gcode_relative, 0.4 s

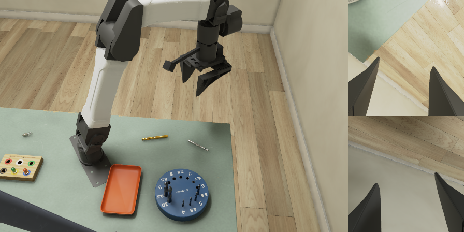R 398 -293 122, 5 2 -100, 4 100 2, 75. L 390 295 122, 0 -4 -100, 2 100 -4, 69. Camera -20 -241 716, 37 57 -73, 85 -53 2

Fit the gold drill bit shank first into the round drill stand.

T2 G91 G1 X-61.9 Y5.8 Z6.7 A-5.8 B-9.0 C-16.7 S65.2
